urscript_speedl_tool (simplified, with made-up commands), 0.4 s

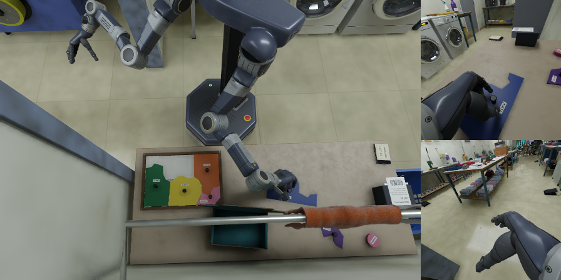R -611 1032 747, 8 71 -70, -99 0 -11, 96, tips 15 -12 123, 21 106 124, 4 106 125, -13 107 122, -28 104 102. L 335 1104 138, 35 86 -38, -75 1 -67, 20, tips 16 -22 125, 15 -72 125, 7 -43 74, -10 -41 66, -22 -39 60. Base. Camera 1133, 0 95 31, 100 0 0

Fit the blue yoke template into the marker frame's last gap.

right: speedl(in_tool([0.000, 0.000, 0.000, 0.00, 0.00, 0.00]), a=5)
right: rq_move(0)
right: set_thumb([0.000, 0.000, 0.000])
right: set_index([0.000, 0.000, 0.000])
right: set_middle([0.000, 0.000, 0.000])
right: set_ring([0.000, 0.000, 0.000])
right: set_little([0.000, 0.000, 0.000])
left: speedl(in_tool([-0.008, -0.001, 0.013, 0.00, 0.00, 0.00]), a=5)
left: rq_move(229)
left: set_thumb([0.000, -0.015, 0.000])
left: set_index([0.000, 0.012, 0.000])
left: set_middle([0.000, 0.000, 0.000])
left: set_ring([0.000, 0.000, 0.000])
left: set_little([0.000, 0.000, 0.000])
set_base([0.000, 0.000, 0.000])
